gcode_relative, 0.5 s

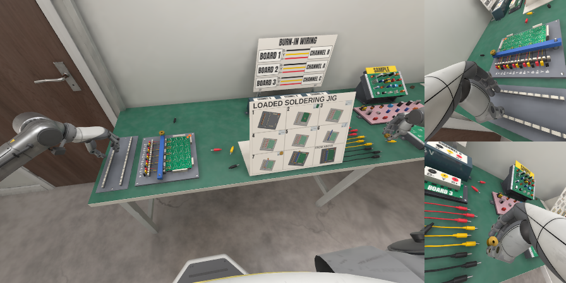R 515 -857 76, 0 -1 -100, 85 -53 1, 19, tips 15 31 134, 26 65 135, 6 66 136, -11 46 60. L 598 342 71, 0 0 -100, -64 77 0, 31, tips 15 -27 134, 25 -74 135, 7 -74 135, -12 -75 131. Base. Camera 132 -13 598, 66 -10 -75, -15 -99 0

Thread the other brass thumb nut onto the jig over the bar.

T1 G91 G1 X-25.3 Y104.2 Z46.1 A0.0 B0.2 C36.5 S3.9
T1 M100 (thumb) -1.0 -0.7 0.0
T1 M100 (middle) -0.5 -1.7 -0.8
T2 G91 G1 X0.0 Y0.0 Z0.0 A0.0 B0.0 C0.0 S30.6
